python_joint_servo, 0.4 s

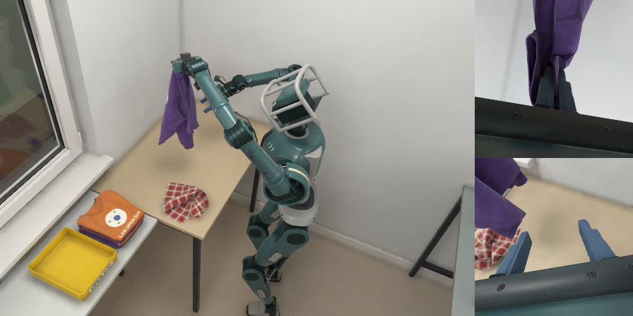R joints 80 97 -79 128 -101 37 15, 458 -343 315, 76 30 -58, 37 -93 1, 66. L joints 142 3 -111 58 -30 41 -8, 534 -147 674, 48 -77 -42, 84 54 -1, 3. Torso joints 450. Base. Camera 191 1342 1649, 3 -71 -70, -99 -12 7
right.servo_j([1.395, 1.699, -1.372, 2.228, -1.760, 0.638, 0.264])
right.gripper.move(0.066)
left.servo_j([2.476, 0.058, -1.935, 1.005, -0.520, 0.716, -0.142])
left.gripper.move(0.003)
torso.move(0.450)
base.move(0.000, 0.000, 0.000)

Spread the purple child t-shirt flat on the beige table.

right.servo_j([1.395, 1.697, -1.371, 2.226, -1.759, 0.641, 0.265])
left.gripper.move(0.005)
